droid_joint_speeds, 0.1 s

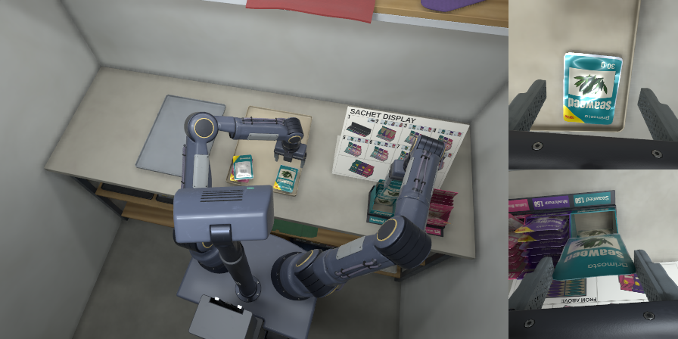R joints 26 12 13 87 -24 79 -15, 416 -392 244, -4 -1 -100, -11 99 0, 79. L joints -3 54 39 88 -52 70 -118, 476 -1 92, 0 0 -100, 2 -100 0, 92. Torso joints 533. Base. Camera -159 -134 1305, 41 19 -89, 32 -95 -5

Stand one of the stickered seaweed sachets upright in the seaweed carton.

[0.01, 0.05, -0.02, 0.06, -0.02, -0.11, 0.02, 0.30, 0.02, -0.02, -0.04, 0.28, -0.06, -0.19, 0.17, 0.16, -0.001, 0.000, 0.000, 0.00]
